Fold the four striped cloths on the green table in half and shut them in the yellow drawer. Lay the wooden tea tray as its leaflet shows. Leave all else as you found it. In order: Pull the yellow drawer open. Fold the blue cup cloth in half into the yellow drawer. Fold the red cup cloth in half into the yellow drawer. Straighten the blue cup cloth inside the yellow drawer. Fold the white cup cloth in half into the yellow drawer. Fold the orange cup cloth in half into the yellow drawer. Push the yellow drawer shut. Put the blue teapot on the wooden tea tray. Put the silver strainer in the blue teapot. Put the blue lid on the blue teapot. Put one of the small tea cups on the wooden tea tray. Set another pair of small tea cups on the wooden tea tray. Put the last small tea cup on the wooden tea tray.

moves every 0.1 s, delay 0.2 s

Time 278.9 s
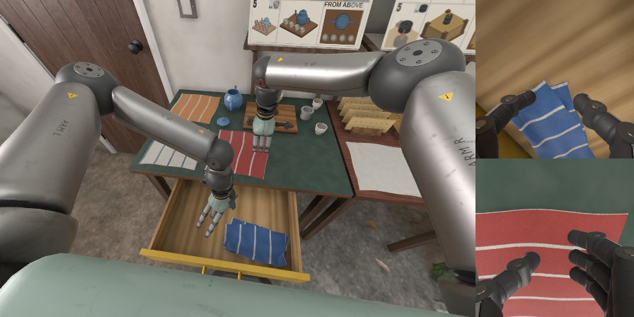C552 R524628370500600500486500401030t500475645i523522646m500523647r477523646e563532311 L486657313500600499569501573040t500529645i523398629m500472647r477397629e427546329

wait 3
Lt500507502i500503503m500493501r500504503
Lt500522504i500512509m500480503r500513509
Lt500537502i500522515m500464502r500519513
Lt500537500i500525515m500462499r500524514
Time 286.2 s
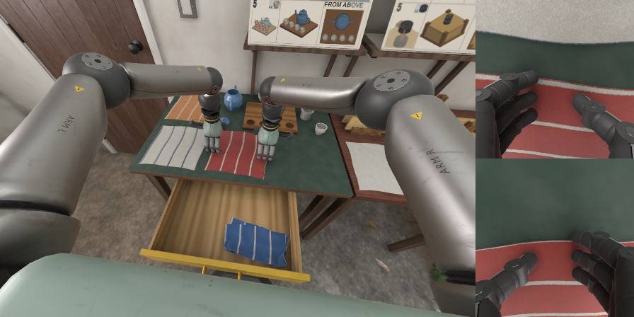C552 R530644373499600498480498402036t500472645i523526646m500526647r477526646e564543312 L476644382500600498519502598036t500528645i523474647m500474647r477474647e433542329

R500501499 L500501499
R500502499 L500502499
R500503498 L500503498
R501503498 L501503499
L501503499
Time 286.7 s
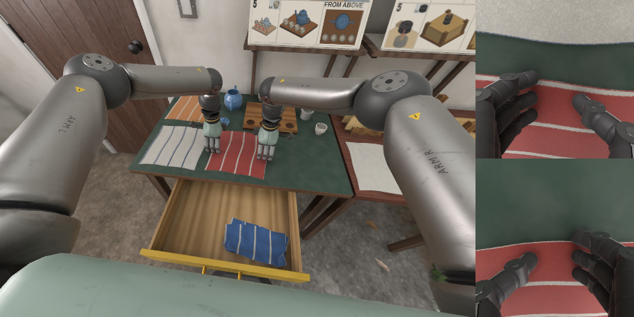C552 R530644373500600498480498402035t500472645i523526646m500526647r477526646e564543313 L476644383500600498519502598036t500528645i523474647m500474647r477474647e433543330

L500503499
R500503498 L500503498
L500503498500500501500
Lm500501500
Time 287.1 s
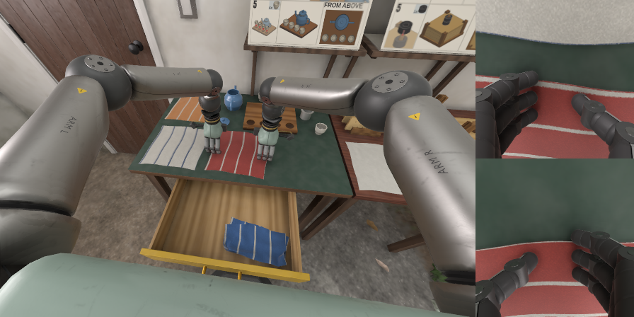C552 R530644373500600499480499402036t500472645i523526646m500526647r477526646e564543313 L476645383500600498519502598036t500527645i523474647m500473647r477474647e433543330

Rt500501500i500499500m500498500r500499500 Lt500499500i500502500m500502500r500502500
Rt500503500 Lt500497500
Rt500508498i500496499m500495499r500496499 Lt500492498i500504499m500505499r500505499
Rt500514496i500493498m500492498r500493498 Lt500486496i500507498m500508498r500507498
Rt500515495i500493498m500491498r500493498 Lt500485495i500507498m500509498r500508498
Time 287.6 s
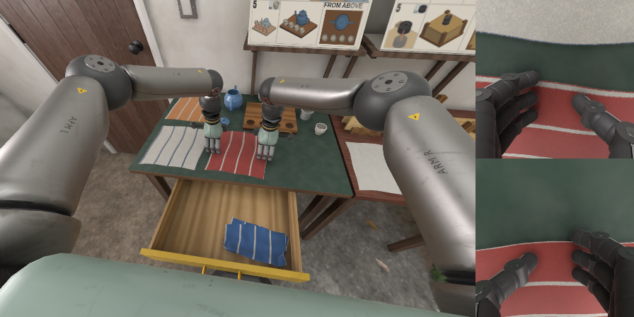C552 R530644373500600499480499402035t500472645i523525646m500526647r477525646e564543313 L476645383499600499519501598036t500527645i523475646m500474647r477475647e433543330

Rt500513496i500494499m500492498r500494499 Lt500487496
R501502499t500509498i500495500m500492499r500495500 Lt500492498i500505499m500509499r500505499
Rt500506499i500496500m500493499r500496500 Lt500495500i500504500m500509499r500504500
R500500499t500505500i500496500m500493500r500496500 L500500499500500500500t500509505i500497502m500498501r500497502
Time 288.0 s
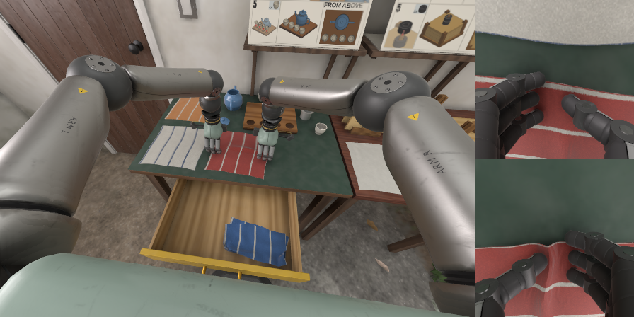C552 R530645373499600498480498402019t500484641i523519645m500521645r477519645e564544313 L476645383499600498519502598021t500515641i523482645m500476645r477482645e434543330

Rt500504499i500496499m500493499r500496499 Lt500506504i500497502m500500501r500498502
Rt500504500i500496500m500493499r500496500 Lt500499501i500501500m500503500r500501500
R501500500i500496500m500492499r500496500 Lt500490497i500506499m500506499r500506499
Rt500503500 L500500499t500489496i500507498m500507498r500506498
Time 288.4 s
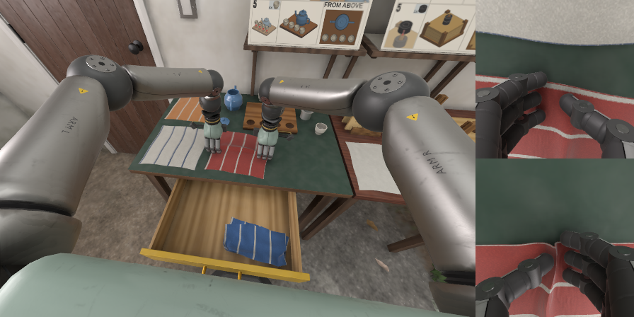C552 R530645373499600498480498402009t500490640i523514645m500517646r477514645e563543313 L476645382499600498519502598020t500515643i523482646m500478646r477483646e434543330

Rt500503500i500497500m500494499r500497500 Lr500505499
Rt500500501i500499500m500497500r500499500 Lt500512504i500494502m500501502r500493502
Rt500497502i500500501m500498500r500500501 Lt500515505m500497502
Rt500496502i500501501r500501501 Lt500511504i500496502m500500502r500495502
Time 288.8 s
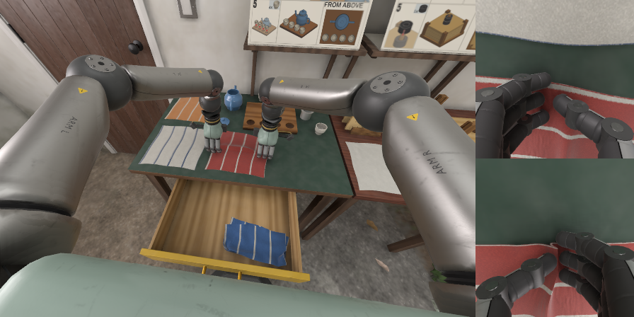C552 R530645373499600498480498402001t500493640i523510645m500512645r477510645e563543313 L476645382499600498519502598006t500506640i523488644m500483645r477488644e434543330

R501501499t500495502i500502501m500499500r500502501 L501501498t500505502r500498501
R501502499t500493503i500504501m500501501r500504501 L501502499i500501500m500499501r500499501
Rt500492503i500505501m500504501r500505501 L501503499t500499500i500502499m500501500r500501500
R501503499t500493502i500505501r500506501 Lt500495499i500503499m500502499r500503499
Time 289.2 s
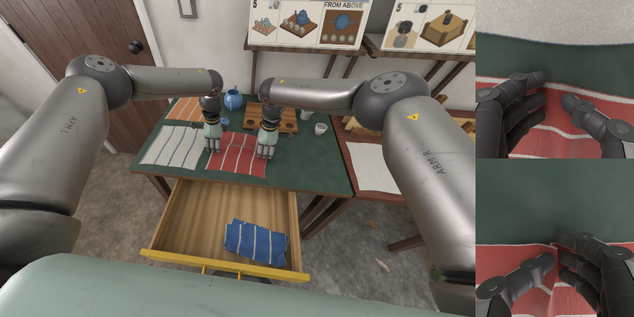C552 R530645373499600498480498402004t500491642i523511645m500512645r477511645e564543313 L476645382499600498519502598015t500516644i523482647m500483646r477484646e434543330

Rt500492502m500505501r500505501
Rt500491503m500505502r500506502 Lt500497499
Rt500491503m500506502 Lt500498500m500501500r500501500
Rt500494503i500500501m500504502r500503502
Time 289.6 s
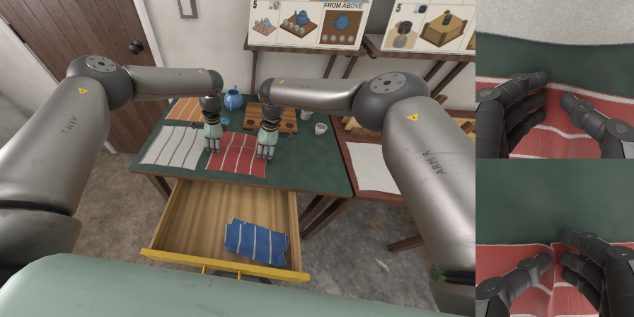C552 R530645373499600498480498402008t500487643i523515646m500513645r477513645e564544313 L476645383499600498519502598013t500514644i523485646m500484646r477485646e434543330

Rt500499501i500499500m500501501r500501501 Lt500495498i500503499m500503499r500503499
Rt500504499i500496499m500498500r500498500 L500503498t500489495i500505498m500506498r500506498
R500503498t500509497i500493498m500495499r500495499
Li500504499m500506499
Rt500510496i500494498m500494498r500494498 Lt500495499i500503500r500503500
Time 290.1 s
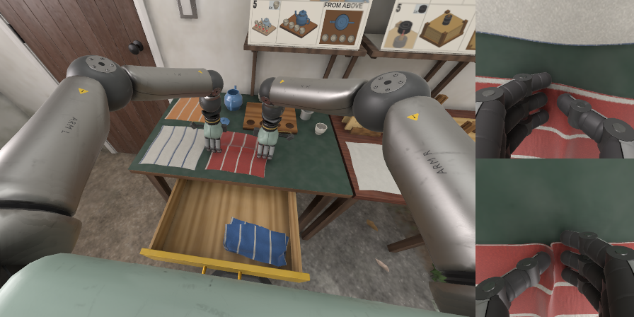C552 R530644373499600498480498402009t500487643i523514646m500514646r477513646e564544313 L476646383499600498519502598006t500509642i523488645m500485645r477489645e434543330

R501502500t500507497m500494498r500494498 L501502500m500506500r500502500
R500500499t500506498 L500500500t500510506i500496503m500496502r500496503
R500500499i500498500m500494499 Lt500507504i500497502m500499501r500497502
Rr500499500 Lt500500501i500501500m500503499r500501500
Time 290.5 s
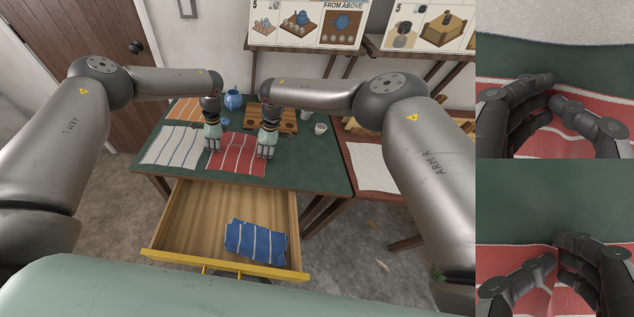C552 R530645373499600498480498402001t500493641i523508644m500512645r477508644e563544313 L476646382499600498519503598000t500503639i523492644m500486645r477492644e434544330

Rt500505498m500493498r500499500 Lt500490496i500506498m500507498r500505498
Rt500505498i500499500
Rt500504498m500493498 Lt500494498m500505499
Rt500503499 Lt500507504i500497502m500497502r500496502
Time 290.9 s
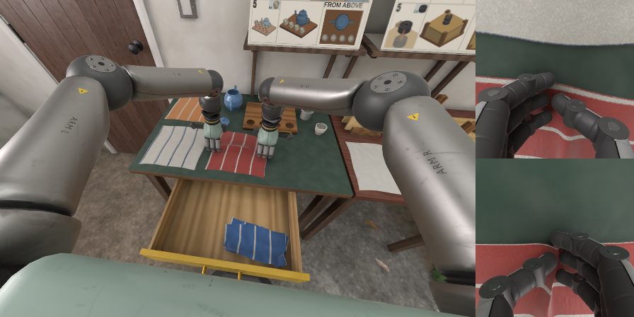C552 R530644373500600498480498402001t500494642i523506644m500513646r477506644e563543313 L475646382499600498519502598000t500504641i523492645m500487645r477492645e434543330

Rt500506498i500499500m500492498r500498500 Lt500505505i500499503r500499503
R500502499t500507497i500498500 L500502499t500503504i500501502
Rm500491498 Lt500499502r500502501
R500503499t500508496i500498499r500498499 Lt500498502i500506500r500504501
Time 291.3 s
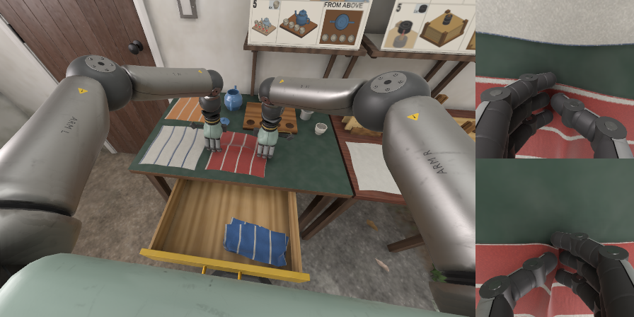C552 R530644373500600498480498402001t500494642i523506644m500513646r477506644e563543313 L476645382499600498519502598000t500505643i523492647m500487646r477493646e434543330

Lt500497501i500505500r500505500
Rr500498499 Li500505500
Lt500495498i500503499m500504499r500504498
L500504498t500489494i500505497m500508498r500507497
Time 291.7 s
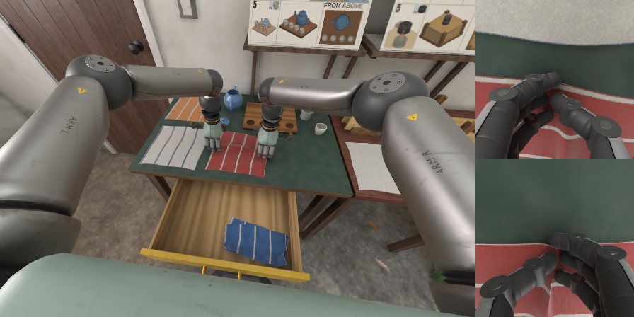C552 R530644373499600498480498402001t500494642i523503644m500512646r477505644e563544313 L476645383499600498519502598001t500504645i523497647m500485647r477493648e433543330

L500503497t500485492i500507496m500511497r500508496
hold
Lt500489494m500508498r500504498
hold
